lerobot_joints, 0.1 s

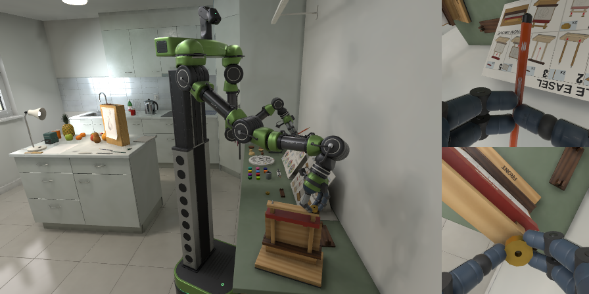R joints 13 52 42 -26 -112 -75, 684 -371 1123, -2 23 -97, 60 78 17, 16, tips 0 -16 144, 12 16 146, -12 18 146. L joints 25 -8 137 0 -95 -99, 469 300 1193, 58 -43 -69, 10 88 -47, 0, tips 0 7 128, 12 -7 130, -12 -7 130. Torso joints 829. Base. Camera 773 -1192 1618, -47 83 -32, 88 48 -3
{"right_j1.pos": 12.7, "right_j2.pos": 51.7, "right_j3.pos": 42.4, "right_j4.pos": -26.2, "right_j5.pos": -111.9, "right_j6.pos": -75.2, "right_grip.pos": 13, "right_thumb_x.pos": 0.0, "right_thumb_y.pos": -16.2, "right_thumb_z.pos": 143.6, "right_index_x.pos": 11.5, "right_index_y.pos": 15.9, "right_index_z.pos": 145.7, "right_middle_x.pos": -11.5, "right_middle_y.pos": 17.7, "right_middle_z.pos": 145.8, "left_j1.pos": 24.8, "left_j2.pos": -8.2, "left_j3.pos": 137.4, "left_j4.pos": 0.1, "left_j5.pos": -95.2, "left_j6.pos": -98.9, "left_grip.pos": 0, "left_thumb_x.pos": 0.0, "left_thumb_y.pos": 7.2, "left_thumb_z.pos": 127.6, "left_index_x.pos": 11.5, "left_index_y.pos": -6.7, "left_index_z.pos": 129.9, "left_middle_x.pos": -11.5, "left_middle_y.pos": -6.7, "left_middle_z.pos": 129.9, "t1.pos": 829.0, "forward.pos": 0.0, "left.pos": 0.0, "turn_left.pos": 0.0}

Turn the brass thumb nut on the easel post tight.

{"right_j1.pos": 12.8, "right_j2.pos": 52.7, "right_j3.pos": 40.6, "right_j4.pos": -26.0, "right_j5.pos": -113.1, "right_j6.pos": -72.8, "right_grip.pos": 1, "right_thumb_x.pos": 0.0, "right_thumb_y.pos": 5.2, "right_thumb_z.pos": 133.8, "right_index_x.pos": 11.5, "right_index_y.pos": -2.5, "right_index_z.pos": 137.8, "right_middle_x.pos": -11.5, "right_middle_y.pos": -0.6, "right_middle_z.pos": 138.5, "left_j1.pos": 24.9, "left_j2.pos": -8.3, "left_j3.pos": 137.6, "left_j4.pos": 0.2, "left_j5.pos": -95.2, "left_j6.pos": -98.9, "left_grip.pos": 0, "left_thumb_x.pos": 0.0, "left_thumb_y.pos": -1.0, "left_thumb_z.pos": 125.5, "left_index_x.pos": 11.5, "left_index_y.pos": 11.3, "left_index_z.pos": 111.5, "left_middle_x.pos": -11.5, "left_middle_y.pos": 11.2, "left_middle_z.pos": 111.9, "t1.pos": 829.1, "forward.pos": 0.0, "left.pos": 0.0, "turn_left.pos": 0.0}
